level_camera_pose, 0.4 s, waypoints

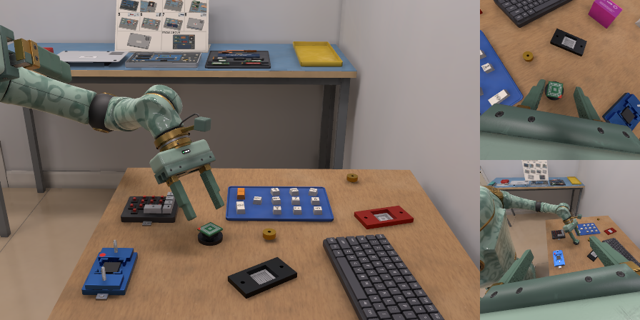R -252 149 554, 17 45 88, 97 -23 -7, 110. L -66 463 843, 43 76 -48, -73 -1 -68, 56. Base. Camera 531, 0 40 92, 100 0 0
R437537389517545588597477493110 L483616461543576452427499432056 B500500500

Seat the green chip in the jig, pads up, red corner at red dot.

L486624461546576454430500429056
